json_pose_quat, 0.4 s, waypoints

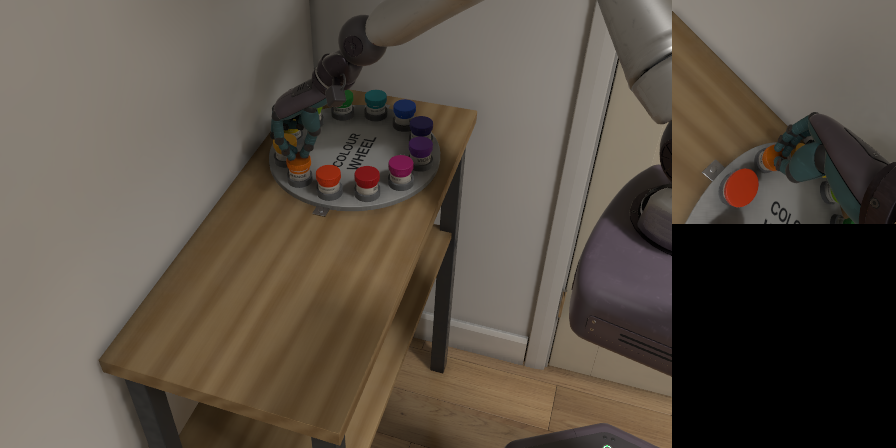R 687 -44 73, 0 0 -100, 91 42 0, 5, tips 15 37 124, 24 57 125, 7 57 125, -10 40 66, -22 39 60. Base. Camera 11 785 848, 44 -60 -66, -83 -56 -4
{"arm": {"position": [0.687, -0.044, 0.073], "rotation": [0.001, 0.539, 0.842, 0.000], "gripper": 0.005, "thumb": [0.015, 0.037, 0.124], "index": [0.024, 0.057, 0.125], "middle": [0.007, 0.057, 0.125], "ring": [-0.010, 0.040, 0.066], "little": [-0.022, 0.039, 0.060]}, "base": [0.000, 0.000, 0.000]}

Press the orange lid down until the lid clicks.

{"arm": {"position": [0.686, -0.044, 0.056], "gripper": 0.009, "thumb": [0.015, 0.035, 0.124], "index": [0.024, 0.058, 0.125], "middle": [0.007, 0.058, 0.125]}}
